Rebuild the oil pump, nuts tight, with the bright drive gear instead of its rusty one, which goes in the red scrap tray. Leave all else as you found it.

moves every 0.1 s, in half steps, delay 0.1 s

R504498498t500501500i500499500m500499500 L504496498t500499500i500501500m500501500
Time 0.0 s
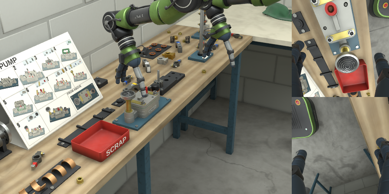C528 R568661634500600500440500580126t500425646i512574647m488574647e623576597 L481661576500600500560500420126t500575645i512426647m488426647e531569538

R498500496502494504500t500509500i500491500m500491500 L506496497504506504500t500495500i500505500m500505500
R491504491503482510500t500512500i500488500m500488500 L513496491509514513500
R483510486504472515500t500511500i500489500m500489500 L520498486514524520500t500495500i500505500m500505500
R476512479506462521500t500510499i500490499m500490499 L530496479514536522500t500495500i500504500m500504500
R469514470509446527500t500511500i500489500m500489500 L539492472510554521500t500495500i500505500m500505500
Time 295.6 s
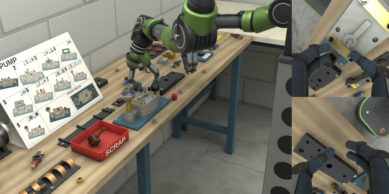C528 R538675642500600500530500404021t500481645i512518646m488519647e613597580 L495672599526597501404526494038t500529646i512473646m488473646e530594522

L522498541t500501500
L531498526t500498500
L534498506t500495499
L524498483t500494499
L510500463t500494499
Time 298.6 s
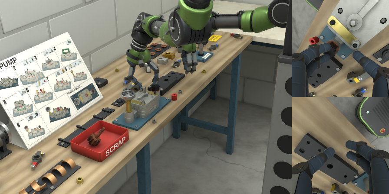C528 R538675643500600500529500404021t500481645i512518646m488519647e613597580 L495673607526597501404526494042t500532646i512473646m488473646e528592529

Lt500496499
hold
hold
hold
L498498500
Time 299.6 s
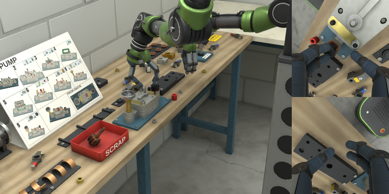C528 R538675643500600500529500404021t500481645i512518646m488519647e613597580 L495673607526597501404526494038t500528645i512473646m488473646e528592529

hold
L499490494500502504500t500497500i500504500m500504500
L495482491501504510500t500496500i500505500
L490484485500506518500t500496500m500504500
L486492482499508524500t500496500i500505500m500504500
L482500480501510528500t500496500i500505500m500504500
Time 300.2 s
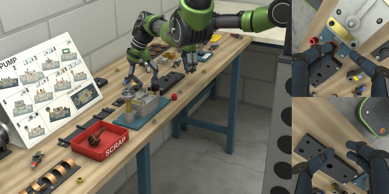C528 R538675643500600500529500404021t500481645i512518646m488519647e613597580 L494671605521598501402521496030t500524645i512477646m488477646e529593526

L482506480501512528500t500496500m500504500
L482512480501512528500t500498500i500501500m500501500
L484514482499510524500t500491497i500507498m500507498
L489518487t500498499i500502499m500502499
L495518491499504510500t500490497i500508498m500508498
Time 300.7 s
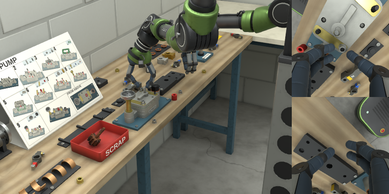C528 R538675643500600500529500404021t500481645i512518646m488519647e613597580 L490672602504600500400504502021t500519645i512482646m488481646e532594522

Lt500501501i500500501m500500501
L500508496t500494498i500505499m500505499
Lt500506503i500495502m500496502
Lt500505502i500496501
L500500498
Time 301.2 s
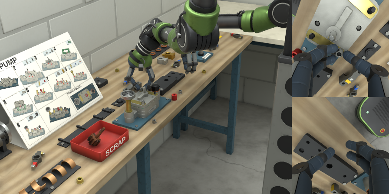C528 R538675643500600500529500404021t500481645i512518646m488519647e613597580 L489675601500600499400500504012t500515644i512486646m488485646e532595522

hold
Lt500492500i500504500m500509500
Lt500489499i500508500m500510499
Lm500510498
Lm500506498
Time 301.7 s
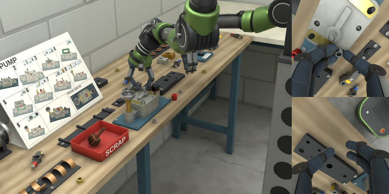C528 R538675643500600500529500404021t500481645i512518646m488519647e613597580 L489675601500600499400500504007t500512645i512487647m488489647e532594522

Lt500493499i500504500m500509497
Lt500490498m500512496
Lt500488497m500511497
Lt500486496m500512497
Lt500484494m500513495
Lt500483492m500515493
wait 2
L504502498500520500500
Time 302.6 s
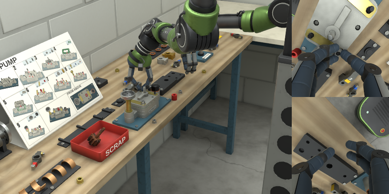C528 R538675643500600500529500404021t500481645i512518646m488519647e613597580 L489675602500600500400500504001t500508646i512490648m488490648e532594522

L504502498500542500500t500499497
L504502498500560500500t500499496
L504502498500566500500t500500496m500514494
L500500498502550502500t500495495m500508496
L498500496502530502500t500490495m501504498
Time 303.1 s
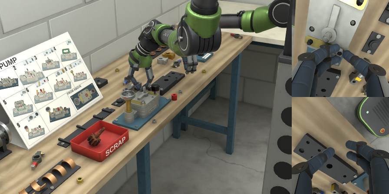C528 R538675643500600500529500404021t500481645i512518646m488519647e613597580 L490675602501600499405501533003t500513645i512491647m488495646e533596518

Lt500485495m501502498
L498500496
hold
hold
Lt500493497i500505498m500501499
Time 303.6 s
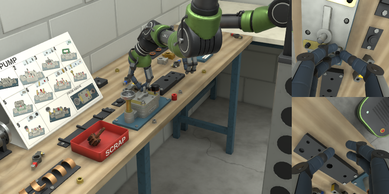C528 R538675643500600500529500404021t500481645i512518646m488519647e613597580 L489674602500600500409500541000t500507643i512487648m488495645e533596516

Lt500498499i500502499m500501500
L505502492t500502500i500499500m500499500
L505500492t500503500i500498500m500497500
L507490495t500503500i500497500m500495501
L511478495t500504500i500495500m500494501
L521472496t500508501i500495499m500488502
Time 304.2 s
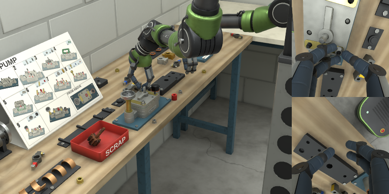C528 R538675643500600500529500404021t500481645i512518646m488519647e613597580 L490673602500600500409500541007t500512644i512484648m488492645e534596515

L528472499t500508502i500497499m500489502
L526480501t500505501m500492501
Lt500502501i500500499
Li500501499m500499500
hold
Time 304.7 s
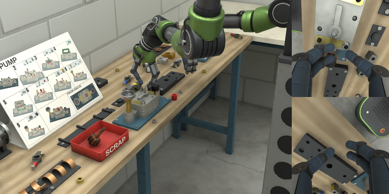C528 R538675643500600500529500404021t500481645i512518646m488519647e613597580 L493670602500600500409500541020t500519645i512481647m488482646e535597514

hold
hold
hold
L502498496
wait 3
R490512479 L499476488500496500500
R477528457 L495452473500490500500
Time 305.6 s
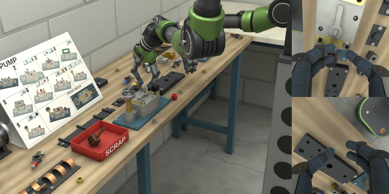C528 R538675642500600500529500404021t500481645i512518646m488519647e613597580 L494669601500600500409500541020t500519645i512482647m488482646e535597514

R459546429 L486434442500476500500
R449556414 L480428411500462500500
R453556416 L472438384500450500500
R461546429 L468448370500442500500
R475528453 L465464359500438500500
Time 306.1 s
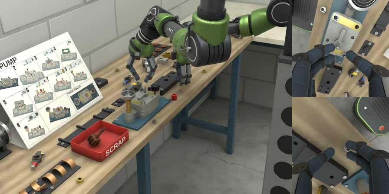C528 R529685629500600500529500404021t500481645i512518646m488519647e611598586 L490657586500600500402500518020t500519645i512482647m488482646e538598502

R487514474 L464474355498436500500
L464486353498436500500
L466494353498434500500
L466504353498434500500
L466514355498434500500
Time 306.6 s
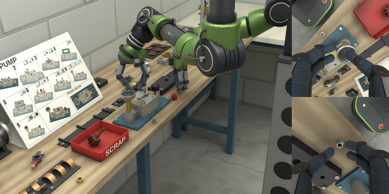C528 R528687625500600500529500404021t500481645i512518646m488519647e610598587 L482654558501600500403501475020t500519645i512482647m488482646e545598489

L465526357498436500500
L465540361498438502500
L470558372498444502500
L474572387498450502500
L483578418498464502500
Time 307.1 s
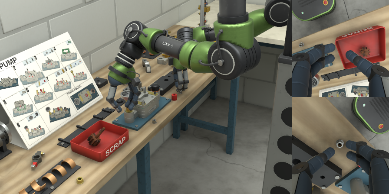C528 R527687625500600500529500404021t500481645i512518646m488519647e610598587 L476661534501600500419501441020t500519645i512482647m488482646e551597485

L490570449500478502500
L495550473
L499526488500496500500
L500510496
hold
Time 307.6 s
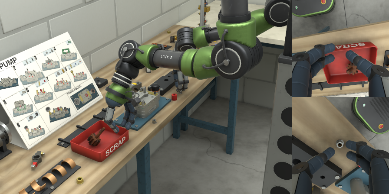C528 R527687625500600500529500404021t500481645i512518646m488519647e610598587 L474672526500600500427500431020t500519645i512482647m488482646e553597486

hold
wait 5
R506508503500496500500
R509516507500494500500
R509522507500494500500
R506522505
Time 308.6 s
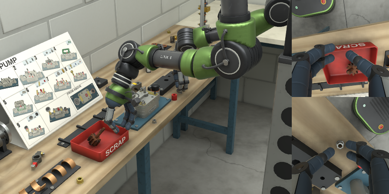C528 R528688626500600500531500405021t500481645i512518646m488519647e610598587 L474672526500600500427500431020t500519645i512482647m488482646e553597486

R504516500
hold
R502504498
hold
hold
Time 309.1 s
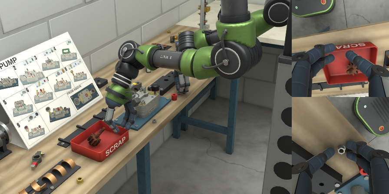C528 R529691626500600500532500405021t500481645i512518646m488519647e609598587 L474672526500600500427500431020t500519645i512482647m488482646e553597486

hold
Rt500505500i500495500m500495500
hold
Rt500505500m500495500
Rt500505500i500495500m500495500
Rt500505500i500495500m500495500
Rt500505500i500495500m500495500
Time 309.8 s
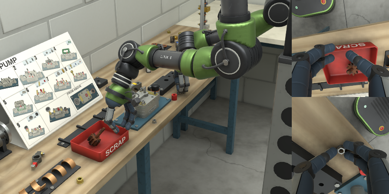C528 R528691626500600500532500405010t500486645i512513647m488513647e609598587 L474672526500600500427500431020t500519645i512482647m488482646e553597486

Rt500505500i500495500m500495500
Rt500500499i500499500m500495500
Rt500499500m500494500
Rt500504498i500497498m500497498
Rt500509497i500495498m500496498
